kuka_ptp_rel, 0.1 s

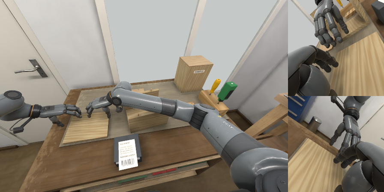R joints 58 24 -60 95 75 -48 -15, 520 184 99, 2 25 -97, 9 96 26, 84, tips 17 -3 124, 28 97 125, 6 99 125, -17 98 121. L joints 33 89 -45 94 144 -54 -79, 526 348 76, 10 -24 -97, -36 90 -26, 85, tips 17 4 123, 28 -97 125, 6 -98 125, -17 -97 122. Torso joints 635. Base. Head -8 43. Camera 132 -11 575, 73 -10 -68, -14 -99 0

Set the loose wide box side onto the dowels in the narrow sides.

R: PTP_REL {A1 -0.57, A2 -0.65, A3 -0.59, A4 -1.11, A5 -0.01, A6 0.78, A7 -1.70}
R: GRIP(85.5)
L: PTP_REL {A1 -0.41, A2 -0.34, A3 -0.02, A4 -0.29, A5 -0.05, A6 0.13, A7 -0.51}
L: GRIP(84.7)
